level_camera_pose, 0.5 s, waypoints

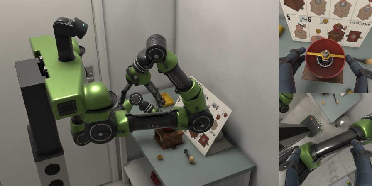R -21 719 1066, 5 100 3, 98 -4 -18, 126, tips 0 -75 146, 12 74 147, -12 74 147. L 117 1179 1546, 64 71 31, 42 2 -91, 102, tips 0 60 146, 12 -59 147, -12 -59 147. Base. Camera 2103, -2 54 84, 100 4 0
R495680516505600503598496482126t500500500i500500500m500500500 L529795636564571531542502409102t500500500i500500500m500500500 B500500500

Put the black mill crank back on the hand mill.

L531775633556577531549499413091t500493500i500506500m500506500
